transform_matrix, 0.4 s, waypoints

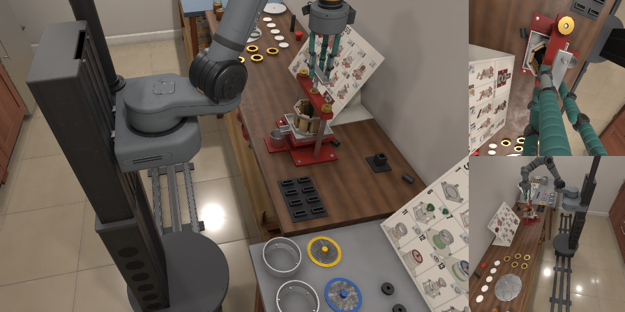R 552 134 1084, 2 -3 -100, -50 -86 2, 36. Base. Camera 108 -682 1648, 15 68 -72, 98 -22 -1
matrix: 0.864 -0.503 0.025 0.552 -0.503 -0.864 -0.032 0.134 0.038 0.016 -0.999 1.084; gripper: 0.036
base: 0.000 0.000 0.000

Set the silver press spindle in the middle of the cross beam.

matrix: 0.863 -0.504 0.025 0.552 -0.503 -0.864 -0.031 0.134 0.037 0.014 -0.999 1.067; gripper: 0.030
base: 0.000 0.000 -0.001
